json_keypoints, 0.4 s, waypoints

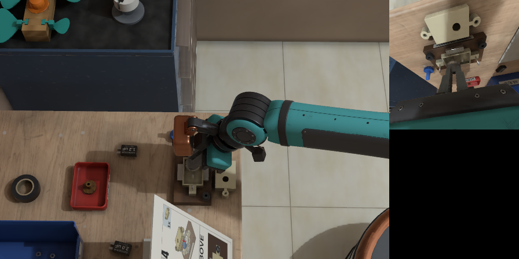R 723 -191 67, 50 -3 -87, 6 100 0, 10. Camera 719 407 1363, 0 -46 -89, -100 3 -2
{"arm": {"points": [663.4, -187.7, 170.8, 722.3, -206.2, 66.8, 724.0, -175.7, 66.8]}}

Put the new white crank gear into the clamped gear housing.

{"arm": {"points": [662.5, -187.7, 160.1, 722.4, -201.0, 56.6, 723.6, -181.0, 56.6]}}
